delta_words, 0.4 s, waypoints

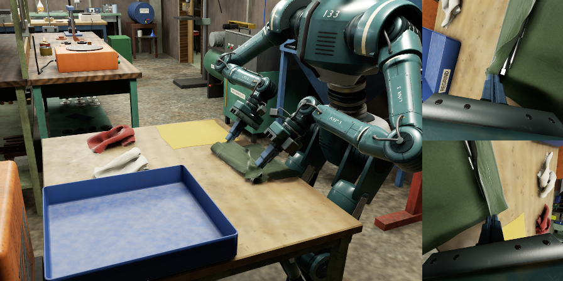R 73 476 1218, -57 78 -25, -71 -63 -32, 2. L 151 471 1007, -65 76 -11, 66 62 43, 1. Base. Camera 518, 1 37 93, 100 -2 0

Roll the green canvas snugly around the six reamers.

R right 4 down 5 away 1 tipaway 0 close 2 L right 3 down 3 away 1 tipaway 0 close 1 B500500500
